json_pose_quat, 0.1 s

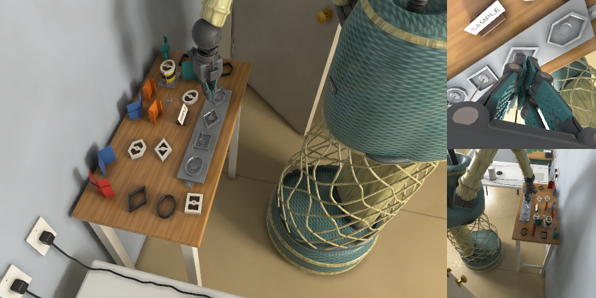R 573 -114 973, 0 0 -100, -94 -34 0, 2. Base. Camera 663 744 1811, -10 -59 -80, -99 15 1
{"arm": {"position": [0.573, -0.114, 0.973], "rotation": [0.000, 0.817, -0.576, 0.000], "gripper": 0.002}, "base": [0.000, 0.000, 0.000]}

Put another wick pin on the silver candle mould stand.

{"arm": {"position": [0.573, -0.114, 0.970], "gripper": 0.000}}
